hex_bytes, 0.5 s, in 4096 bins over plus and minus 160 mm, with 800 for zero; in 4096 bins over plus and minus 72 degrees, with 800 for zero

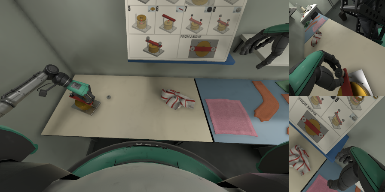R 394 238 325, -1 100 0, -14 0 99, 65, tips 15 7 124, 21 86 126, 4 86 125, -13 87 122, -28 89 109. L -345 539 328, 0 100 0, -98 0 19, 25, tips 15 -24 125, 24 -65 125, 6 -63 125, -10 -43 56, -22 -42 51. Base. Head 2 55. Camera 1431, 0 83 55, 100 0 0

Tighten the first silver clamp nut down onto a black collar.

80080080080080080053C8008008008008008008008008008008008008008008007FD7F87F87F27F8259AF380382F8058017D87FF8017D57FF800800800800800800800800800800800
